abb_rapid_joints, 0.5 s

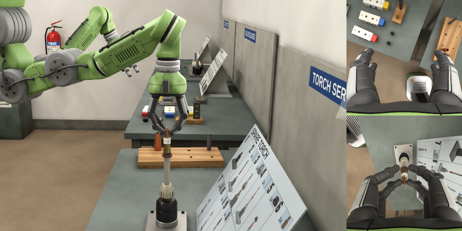R joints 37 14 84 19 109 160 96, 474 -493 1057, 0 0 -100, 92 -40 0, 18, tips 18 -17 147, 18 17 147, -18 12 145, -18 -13 145. L joints 13 -22 92 66 60 -140 134, 535 273 1096, 46 0 -89, 0 -100 0, 126, tips 18 74 147, 18 -74 147, -18 -74 147, -18 74 147. Torso joints 720. Base. Camera 177 -1447 1363, 30 92 -26, 95 -31 1
T_ROB_R: MoveAbsJ [37.0,13.8,84.3,19.4,109.4,160.1,96.0], vmax, fine, tool0;
T_ROB_R: g_MoveTo 17.8;
T_ROB_R: Set_thumb [18.4,-16.8,146.6];
T_ROB_R: Set_index [18.4,16.9,146.7];
T_ROB_R: Set_middle [-18.4,12.1,144.9];
T_ROB_R: Set_ring [-18.4,-12.5,145.4];
T_ROB_L: MoveAbsJ [12.8,-22.1,92.0,66.0,60.0,-139.8,134.2], vmax, fine, tool0;
T_ROB_L: g_MoveTo 126.1;
T_ROB_L: Set_thumb [18.4,74.0,146.6];
T_ROB_L: Set_index [18.4,-74.0,146.6];
T_ROB_L: Set_middle [-18.4,-74.1,146.6];
T_ROB_L: Set_ring [-18.4,74.0,146.6];
Set_torso [719.6];
Set_base [0.0,0.0,0.0];

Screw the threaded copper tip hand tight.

T_ROB_R: MoveAbsJ [38.6,10.0,91.7,14.6,112.6,156.7,30.8], vmax, fine, tool0;
T_ROB_R: g_MoveTo 20.8;
T_ROB_R: Set_thumb [18.4,-18.0,146.6];
T_ROB_R: Set_index [18.4,18.6,146.7];
T_ROB_R: Set_middle [-18.4,17.3,145.9];
T_ROB_R: Set_ring [-18.4,-17.7,146.4];
T_ROB_L: MoveAbsJ [12.8,-21.9,92.5,65.5,60.3,-140.2,134.5], vmax, fine, tool0;
T_ROB_L: Set_index [18.4,-74.1,146.5];
T_ROB_L: Set_ring [-18.4,74.1,146.5];
Set_torso [716.7];
